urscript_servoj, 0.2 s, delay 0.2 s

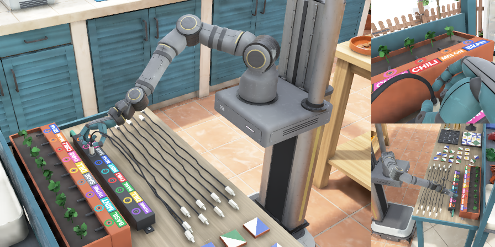R joints 60 77 59 94 6 -22 -3, 660 -76 70, 59 58 -56, 71 -71 0, 9, tips 15 24 90, 15 54 91, 6 37 62. Torso joints 575. Base. Camera 954 982 841, -44 -72 -54, -85 52 0
servoj([1.0409, 1.3356, 1.0213, 1.6404, 0.1115, -0.3778, -0.0592])
rq_move(226)
set_thumb([0.015, 0.024, 0.090])
set_index([0.015, 0.054, 0.091])
set_middle([0.006, 0.037, 0.062])
set_torso([0.575])
set_base([0.000, 0.000, 0.0000])

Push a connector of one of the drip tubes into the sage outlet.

servoj([1.0472, 1.3404, 1.0223, 1.6415, 0.1041, -0.3758, -0.0591])
rq_move(246)
set_thumb([0.015, 0.028, 0.090])
set_index([0.015, 0.049, 0.091])
